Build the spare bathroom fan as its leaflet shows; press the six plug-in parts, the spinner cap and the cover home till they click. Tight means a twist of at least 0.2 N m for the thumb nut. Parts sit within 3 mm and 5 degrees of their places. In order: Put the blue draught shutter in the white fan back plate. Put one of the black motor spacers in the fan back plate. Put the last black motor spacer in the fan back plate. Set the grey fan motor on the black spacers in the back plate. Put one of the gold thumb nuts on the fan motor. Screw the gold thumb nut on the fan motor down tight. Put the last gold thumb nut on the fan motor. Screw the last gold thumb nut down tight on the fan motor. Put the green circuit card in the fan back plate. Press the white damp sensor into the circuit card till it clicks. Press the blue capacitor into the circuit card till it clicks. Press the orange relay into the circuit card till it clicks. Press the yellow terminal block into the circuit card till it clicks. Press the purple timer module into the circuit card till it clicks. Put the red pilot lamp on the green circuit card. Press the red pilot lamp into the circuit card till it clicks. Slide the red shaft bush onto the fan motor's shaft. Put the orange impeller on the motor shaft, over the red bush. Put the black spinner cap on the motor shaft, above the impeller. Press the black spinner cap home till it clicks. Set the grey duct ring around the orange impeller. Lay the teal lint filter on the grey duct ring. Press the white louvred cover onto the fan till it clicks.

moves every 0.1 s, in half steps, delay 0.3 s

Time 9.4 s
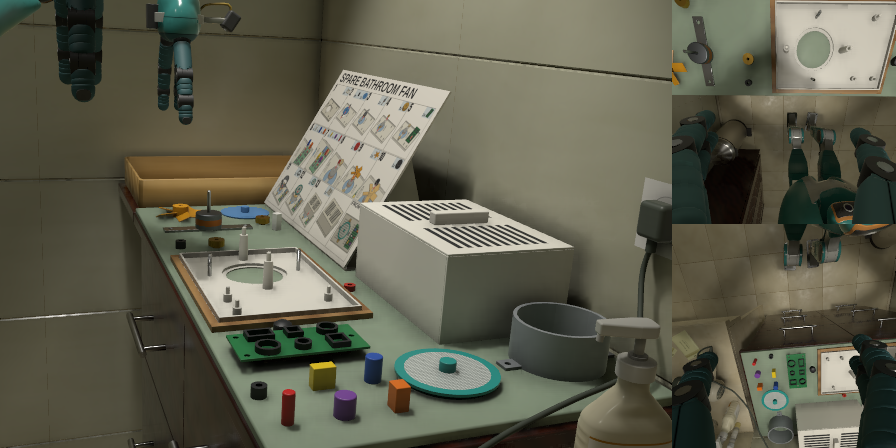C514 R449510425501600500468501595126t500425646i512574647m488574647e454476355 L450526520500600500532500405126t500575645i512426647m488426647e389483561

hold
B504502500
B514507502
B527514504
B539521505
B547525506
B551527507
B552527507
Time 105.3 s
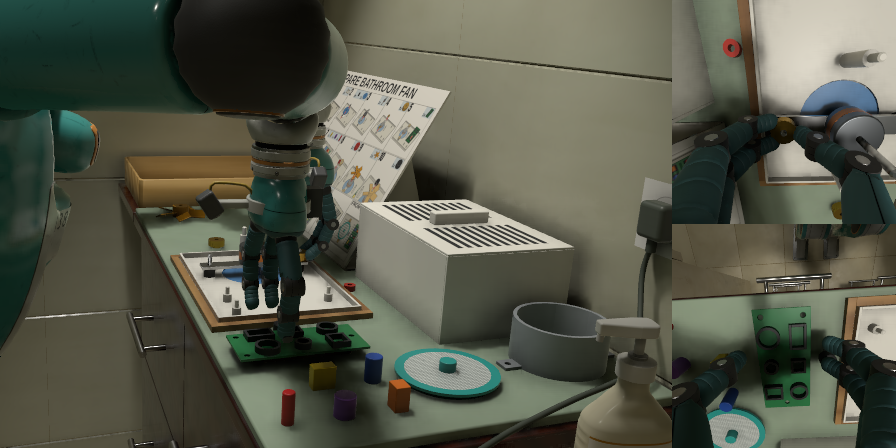C514 R491570449500600499464501593074t500454645i512545647m488545647e491499375 L494573519501600499402500479013t500517645i512486646m488489646e447512578

L501498498500516500500
L501498498500512500500
L501498498500512500500
L501498498500512500500
L501498498500512500500
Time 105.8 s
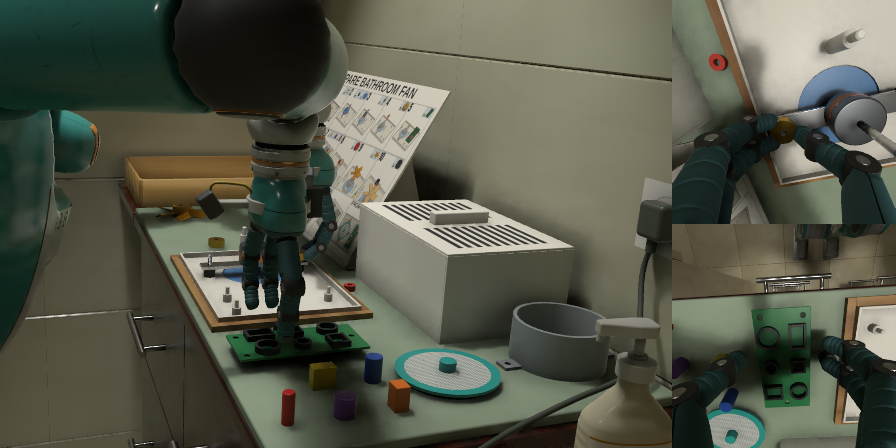C514 R491570449500600499464501593074t500454645i512545647m488545647e491499375 L494574519501600499400501495012t500517644i512486646m488489646e447512578

L499498497500512500500
L499498497500512500500
L501498498500512500500
L501498498500512500500
L499498497500512500500
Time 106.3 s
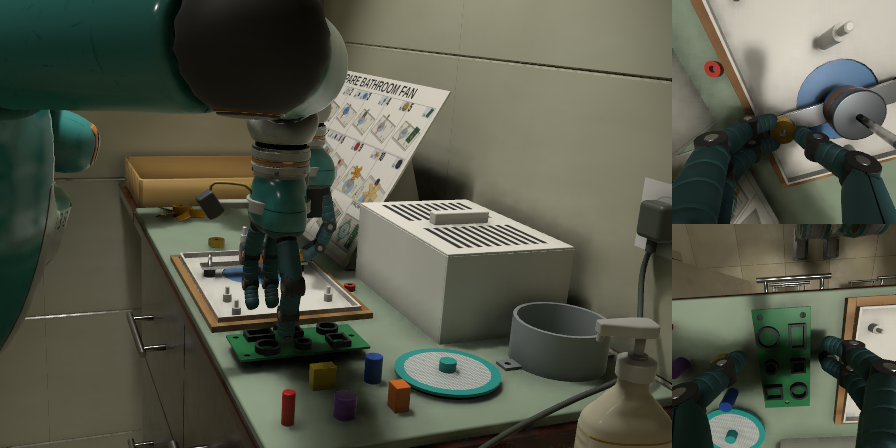C514 R491570449500600499464501593074t500454645i512545647m488545647e491499375 L494574519501600499400501505012t500517644i512486646m488489646e447511578

L499498497500512500500
L499498497500512500500
L499498497500514500500
L500500500500500500500
hold
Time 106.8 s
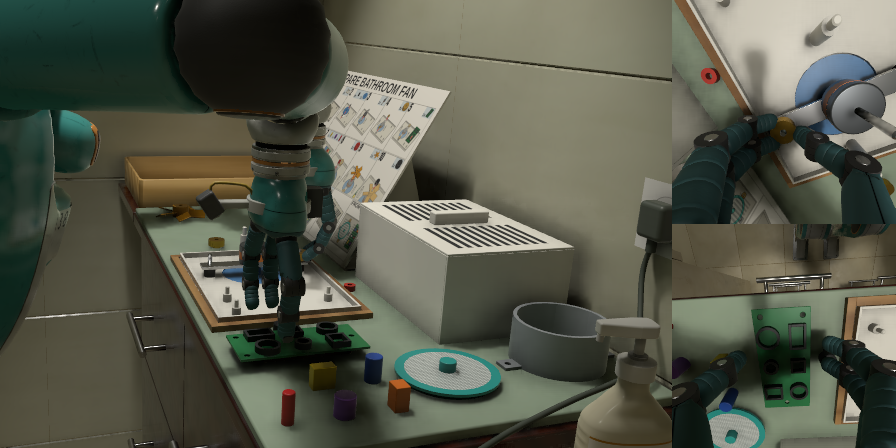C514 R491570449500600499464501593074t500454645i512545647m488545647e491499375 L494574519501600499401501513012t500517644i512486646m488489646e447511578

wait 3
Lt500476488m500518491
Lt500488495i500511496m500509496
R500500500501498498500 Lt500501500i500500501m500500501
Lt500502500i500498500m500498500
Lt500502500i500497500m500497500
Lt500503499i500497499m500496499
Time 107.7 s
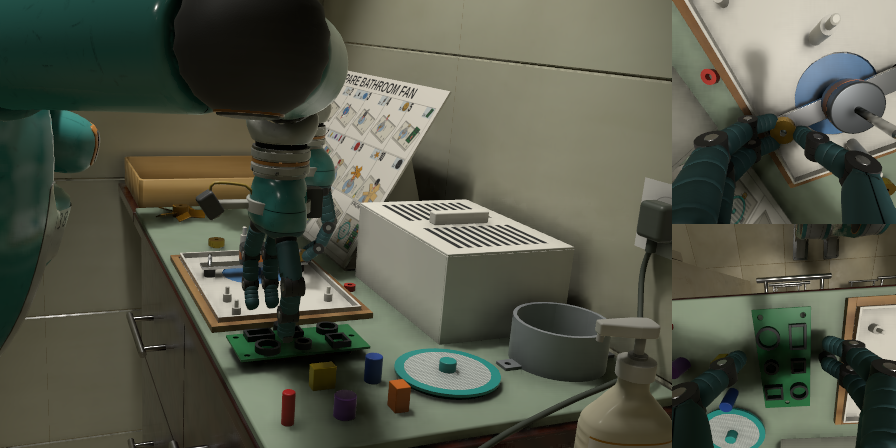C514 R491570449500600500464501593074t500454645i512545647m488545647e491499375 L494574519501600499401501513014t500518644i512485647m488489646e447511578

L498496499t500505500i500493500m500491500
L498478499t500506501i500494500m500489501
L499458502500498500500t500502501m500490501
L487438511500488500500m500496501
L473430523500474500500
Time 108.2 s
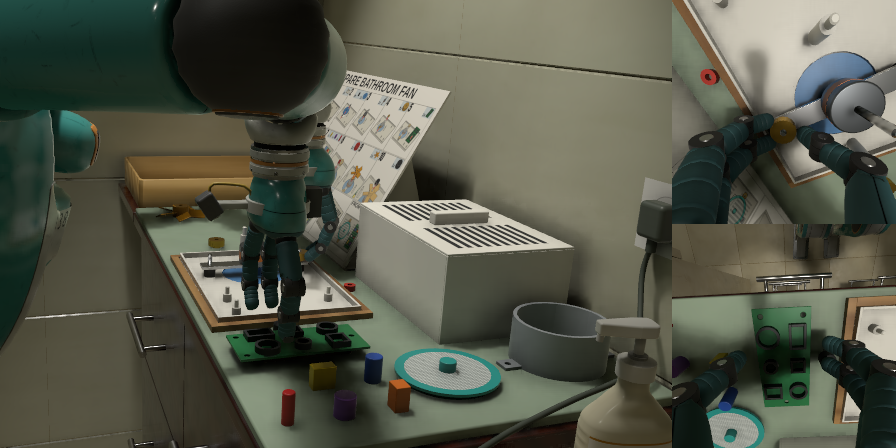C514 R491570449501600500463501593074t500454645i512545647m488545647e491499375 L493572519501600499401501514027t500524645i512479647m488480646e447510578

L455442539499458502500m500501500
R500500500 L441470547501448503500
L434500554501442503500
L433522556499440502500m500501500
L433538556499440502500
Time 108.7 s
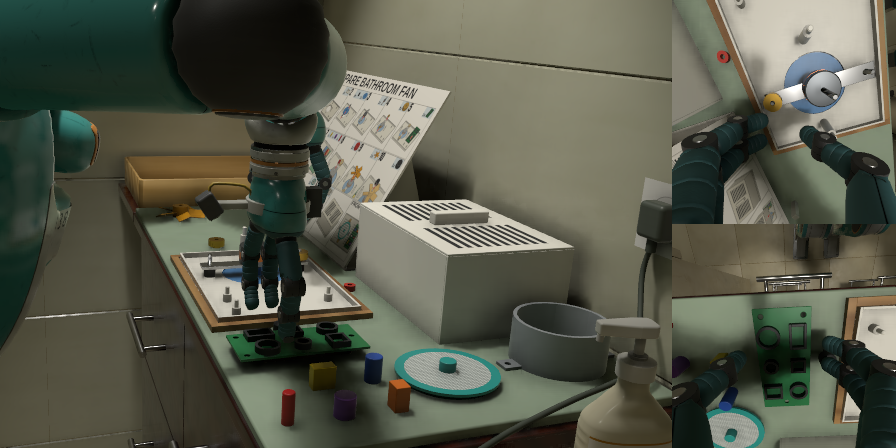C514 R491570449501600500463500593074t500454645i512545647m488545647e491499375 L484558526501600499401501485030t500524645i512477647m488476647e439503587

L435544553502442501500
L437546549502444501500
L444544546500448500500
L456534537500460500500e447500527
L469524526499474502500
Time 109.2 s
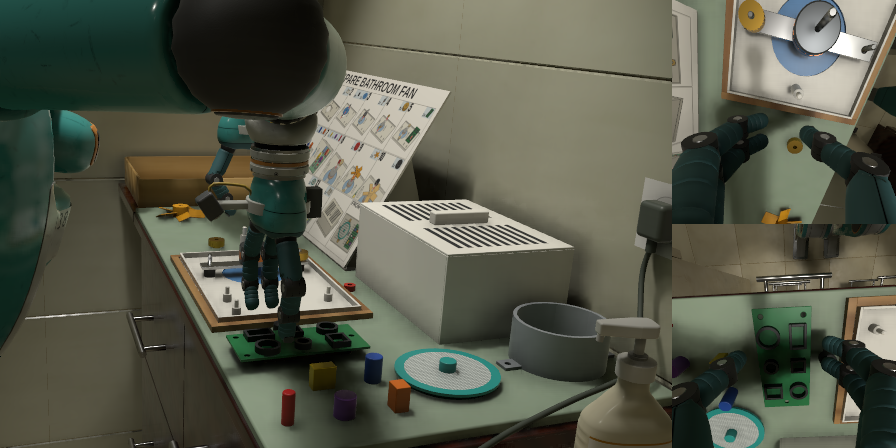C514 R491570449501600500463500593074t500454645i512545647m488545647e491499375 L467567541500600500423500436030t500524645i512477647m488477647e422506601

L486512513500486500500
hold
hold
L500514500t500502500i500498500m500498500
L498526499
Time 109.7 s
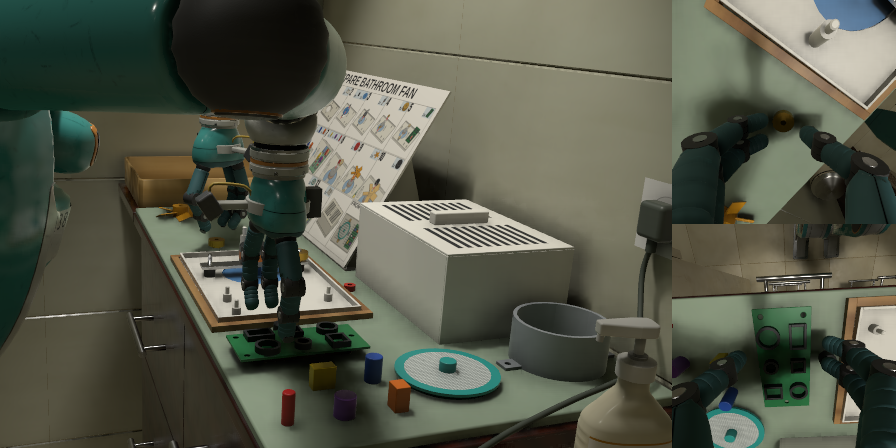C514 R491570449501600500463500593074t500454645i512545647m488545647e491499375 L460572547501600499439500421030t500524645i512477647m488477647e413506605

L498530499
L500526500
L500516500
hold
L500500500
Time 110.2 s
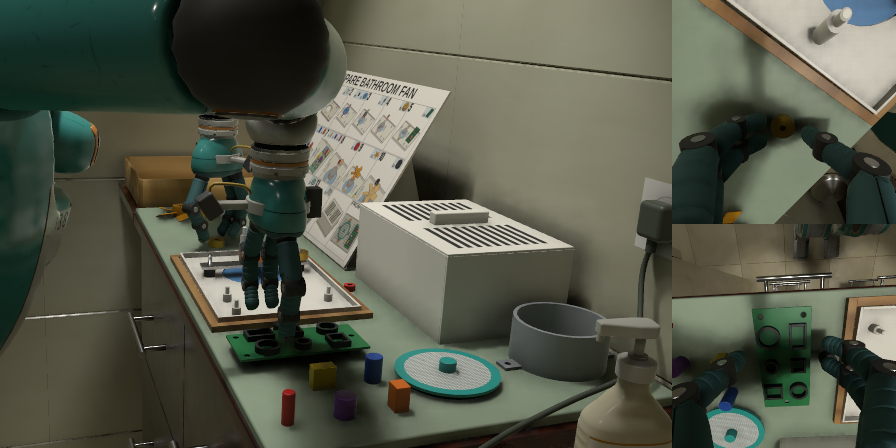C514 R491570449501600500463501593074t500454645i512545647m488545647e491500375 L460577546500600499439500421033t500526645i512475647m488476647e413509605

hold
Lt500497500i500505500m500505500
Lt500496500m500506500
Lt500496500i500505500
Lt500496501i500505500m500506500
Lt500496501i500505500m500506500
Lt500495500i500505500m500506500
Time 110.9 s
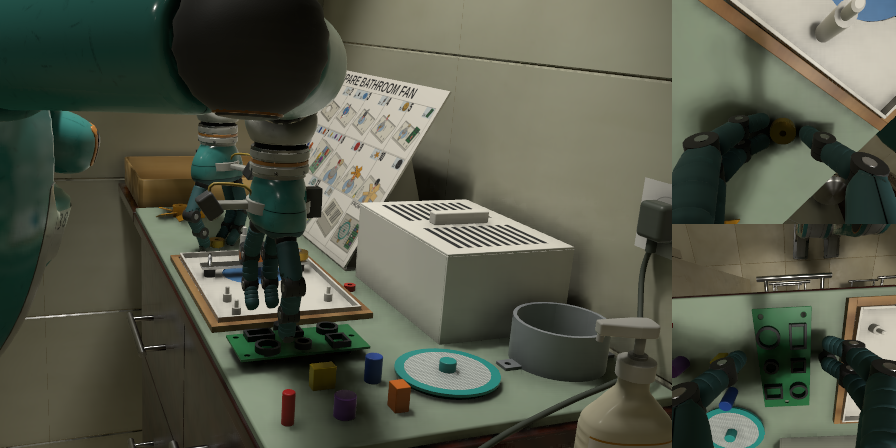C514 R491570449501600500463501593074t500454645i512545647m488545647e491500375 L460579546500600499439500421026t500522645i512479647m488480647e413509605

Lt500494500i500505500m500506500
Lt500499500i500503500m500501500
Lt500496499i500503499m500503499
Lt500493497i500505498m500506498
L501498498502498501500t500491496i500506497m500507497
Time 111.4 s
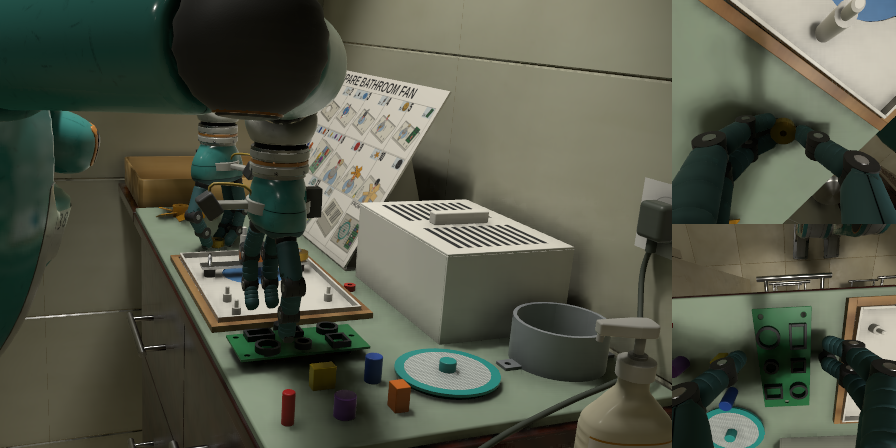C514 R491570449501600500463501593074t500454645i512545647m488545647e491499375 L460579546500600499439500421017t500519646i512484647m488485648e413509605

L502484489502492501500t500490496i500507497m500508497
L502468476500482500500t500491497i500506498
L505466452500464500500
L509470429500446500500
L509472415500436500500
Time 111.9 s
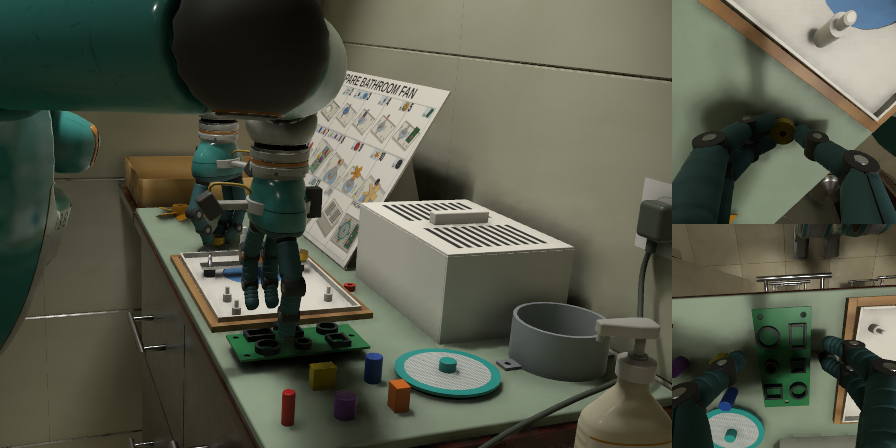C514 R491570449501600500463501593074t500454645i512545647m488545647e491500375 L460575543500600500447500415015t500517645i512485646m488486647e415508604

L510472414500434500500e575498451
L510474414500436500500e573494445
L509474415500436500500e569494440
L508476417500436500500
L509484424498440499500
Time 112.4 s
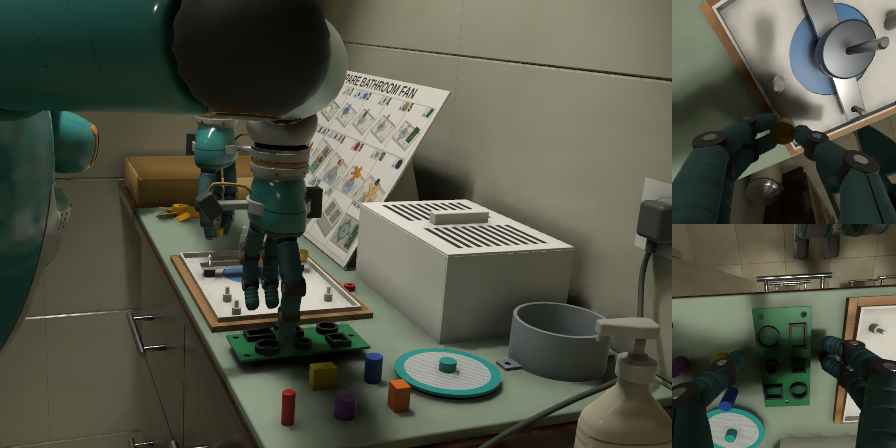C514 R491570449501600500463501593074t500454645i512545647m488545647e491500375 L462568523500600500495500400015t500517646i512485647m488486647e434509592

L507504448498460499500
L502522476500480500500
L500522493
L501508498498498499500
L500500500
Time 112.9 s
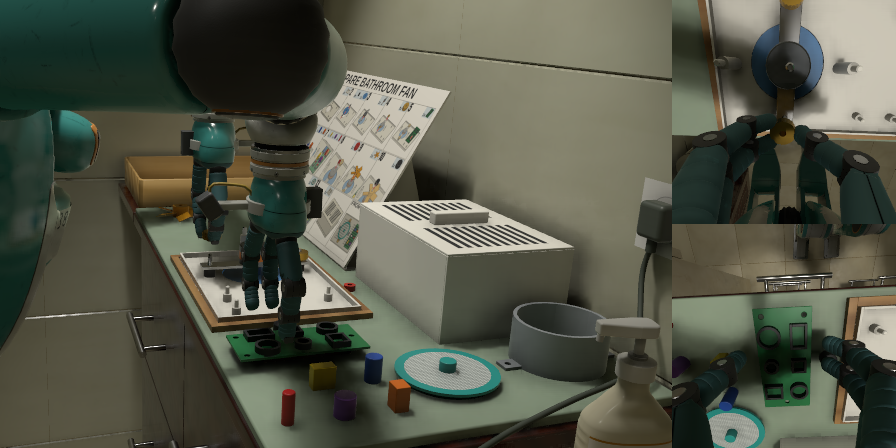C514 R491570449501600500463501593074t500454645i512545647m488545647e491499375 L464568507499600500538500407015t500517646i512485647m488486647e445510580

hold
hold
L499502502
L499506502
L500506500
L498506499
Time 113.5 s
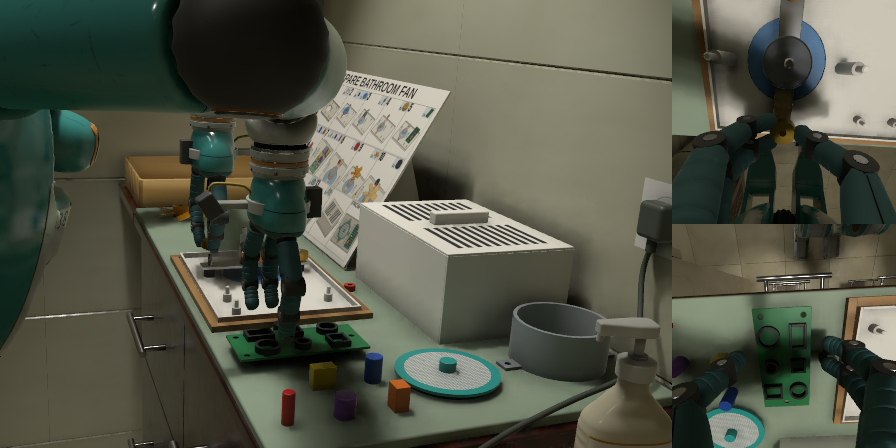C514 R491570449501600500463500593074t500454645i512545647m488545647e491499375 L464568507500600499538499407015t500517646i512485647m488486647e445511580

L500508500
L500512500
L500512500
L500510500
L500510500
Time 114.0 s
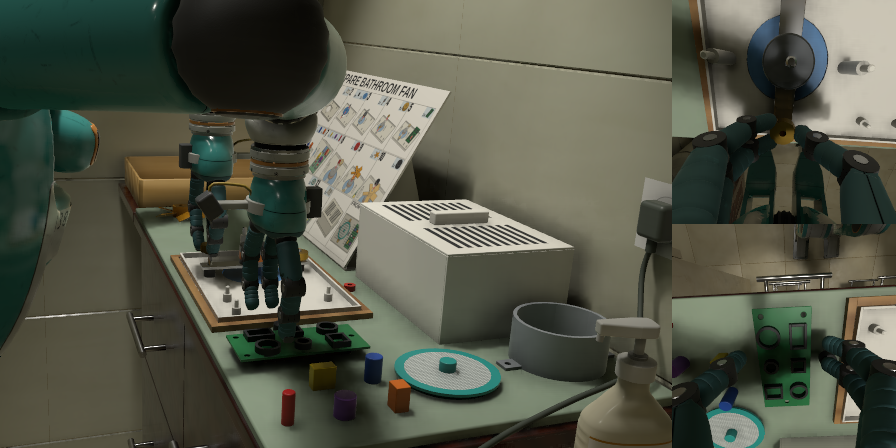C514 R491570449501600500463501593074t500454645i512545647m488545647e491499375 L464570507500600499538499407015t500517646i512485647m488486647e445512580

L500510500
L500506500
hold
hold
L500502500500530500500
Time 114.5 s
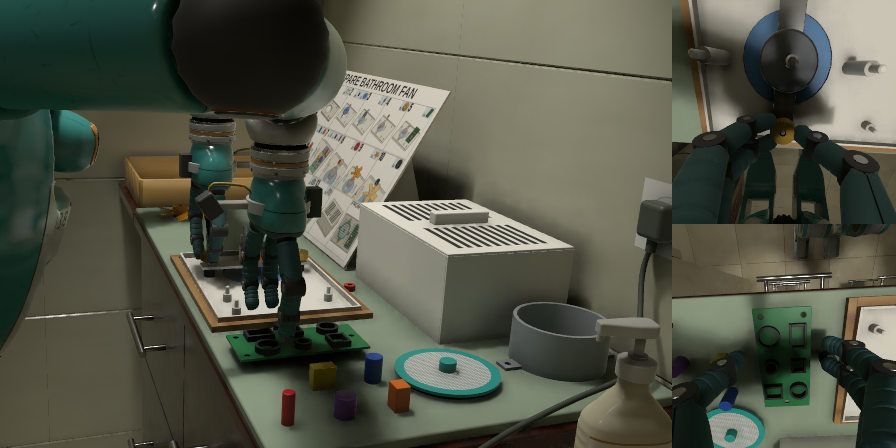C514 R491570449501600500463501593074t500454645i512545647m488545647e491499375 L464573507500600499538499407015t500517646i512485647m488486647e445513580

L499502502500562500500
L499502502500578500500
L497502501500584500500
L497502501500582500500
L499502502500574500500
L499502502500546500500
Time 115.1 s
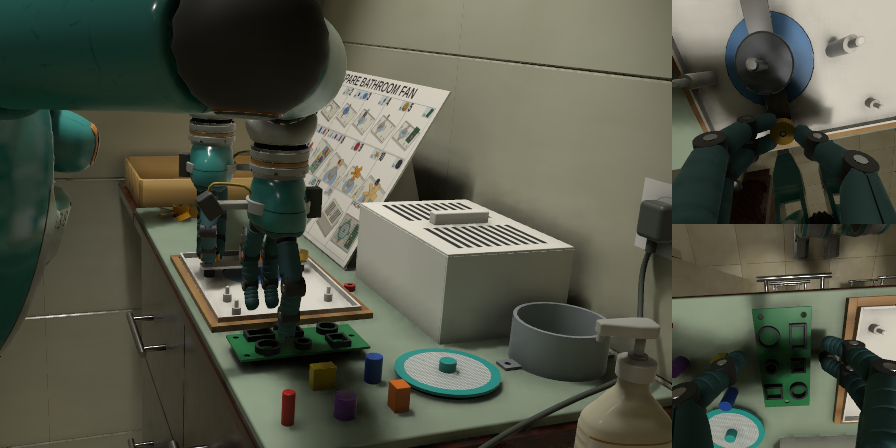C514 R491570449501600500463500593074t500454645i512545647m488545647e491499375 L464573507500600499495499400014t500517646i512485646m488486647e445513580

L499502502500518500500
hold
hold
L499504502t500494498i500504499m500506498
L499504502502494501500t500498499i500501499m500502499
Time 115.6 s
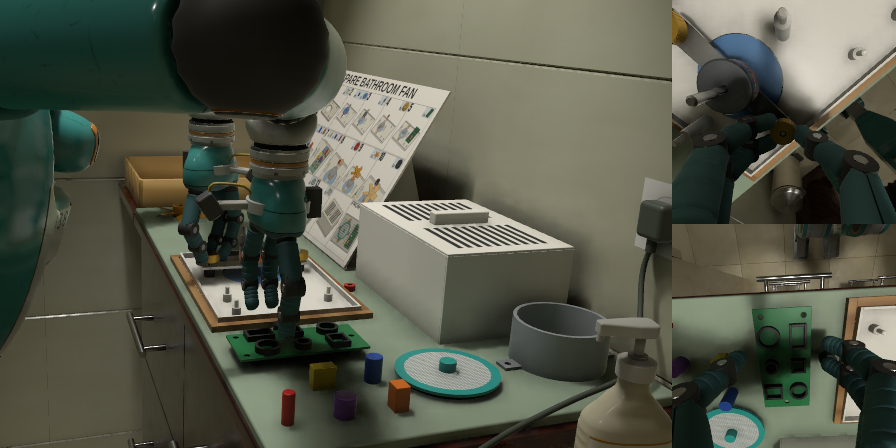C514 R491570449501600500463500593074t500454645i512545647m488545647e491499375 L463573507500600499454500411014t500517646i512485646m488486647e445512580

L499504502502462501500t500501500i500499500m500499500e501498503
L499504502500428500500t500502500i500498500m500498500
L499504502500404500500t500503500i500496500m500496500
L499502502500394500500t500504500i500496500m500495500
L502500501500390500500t500504499i500496500m500494500
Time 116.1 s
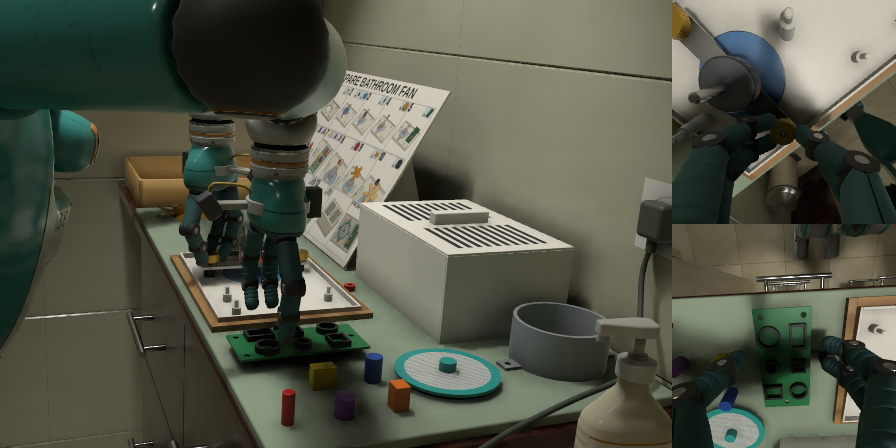C514 R491570449501600500463500593074t500454645i512545647m488545647e491500375 L464573507500600500471500404017t500519646i512484646m488486647e445512580

L500500500500392500500i500497500e500504500
L500500500500392500500t500500499
L500500500500392500500t500499500
L500500500500390500500
L500500500502392501500
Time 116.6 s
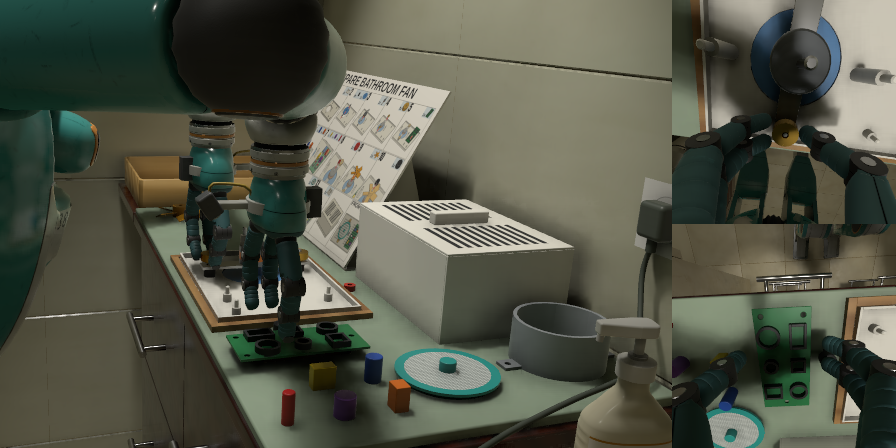C514 R491570449501600500463500593074t500454645i512545647m488545647e491500375 L463573508500600499570500428028t500524645i512479646m488479647e445515581

L500500500502392501500
L500500500500392500500
L498500499500392500500e497506501
L498500499500390500500
L500500500500390500500
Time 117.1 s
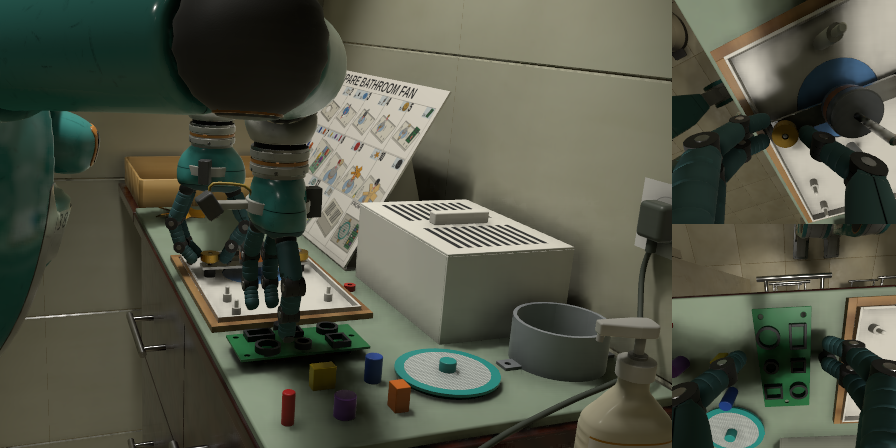C514 R491570449501600500463500593074t500454645i512545647m488545647e491500375 L463573508500600500598500520027t500523645i512479646m488479647e444518580

L500502500500394500500
L500500500502400501500
L500500500502410501500
L502500501500444500500
L500500500500480500500
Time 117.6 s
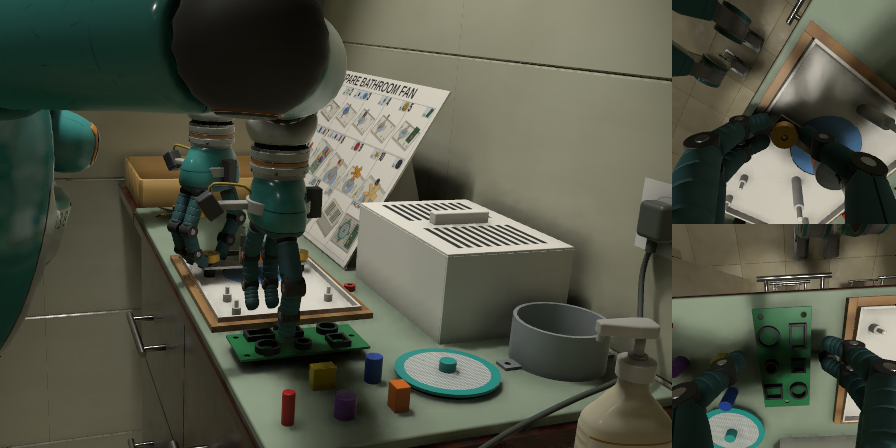C514 R491570449501600500463501593074t500454645i512545647m488545647e491499375 L463573508500600500538501593027t500523645i512479646m488479647e444521580

L500500500500496500500
hold
Lt500496500i500504500m500505500
hold
L501500498499500497500t500496500i500504500m500505500
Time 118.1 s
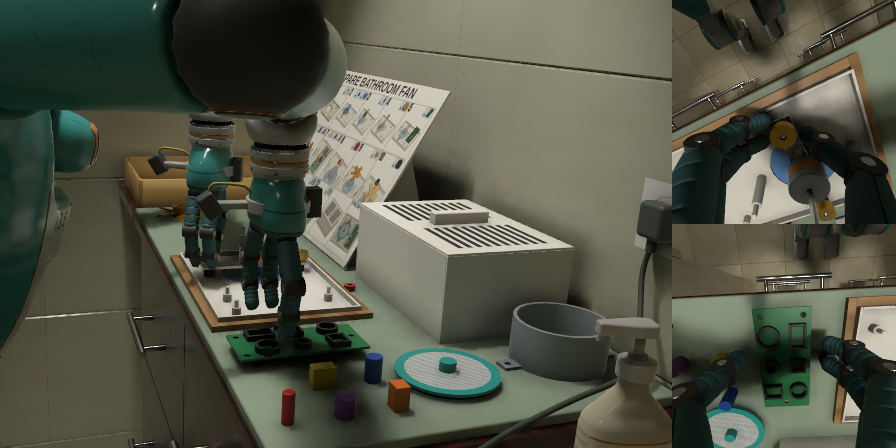C514 R491570449501600500463501593074t500454645i512545647m488545647e491499375 L463573508500600500513500599026t500522645i512479646m488479647e444522580

Lt500496500i500505500m500506500
L501500498500508500500t500501500m500505500
L501500498500538500500i500505500m500506500
L500500500500572500500t500498499i500501500m500502499e503484502
L499500502501596498500t500492498i500503499m500503499
L499500502501606498500t500487496i500506497m500505497
